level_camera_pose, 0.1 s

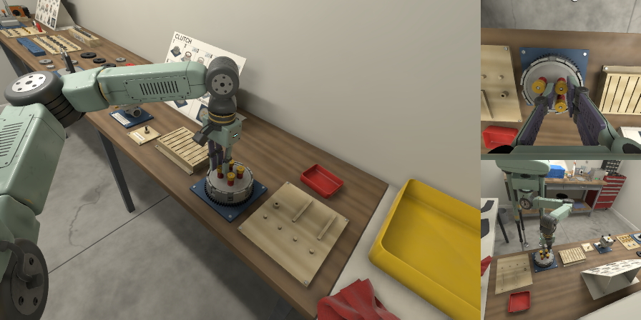R -18 442 476, 1 100 -1, -77 1 64, 20. Base. Camera 547, 5 66 75, 100 -8 0
R496610369501600499423501564020 B500500500

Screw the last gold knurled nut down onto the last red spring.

R495610369500600500408500539035
